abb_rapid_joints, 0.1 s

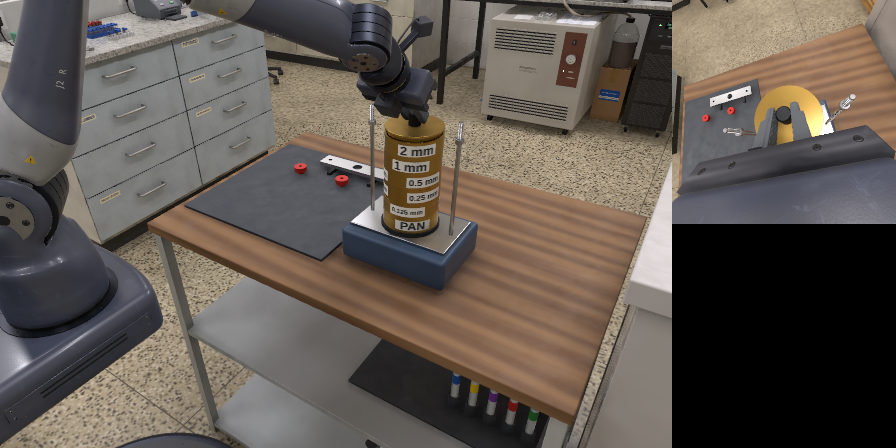R joints 38 35 79 47 38 111, 597 -288 298, 70 2 -71, 2 -100 -1, 21. Torso joints 536. Base. Camera -146 -687 628, 66 52 -55, 59 -80 -4
MoveAbsJ [37.6,35.3,79.2,46.7,38.0,110.5], vmax, fine, tool0;
g_MoveTo 20.7;
Set_torso [535.5];
Set_base [0.0,0.0,0.0];

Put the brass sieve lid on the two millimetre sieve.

MoveAbsJ [37.6,35.9,79.9,47.8,37.2,109.1], vmax, fine, tool0;
g_MoveTo 11.7;
Set_base [0.0,0.1,0.0];
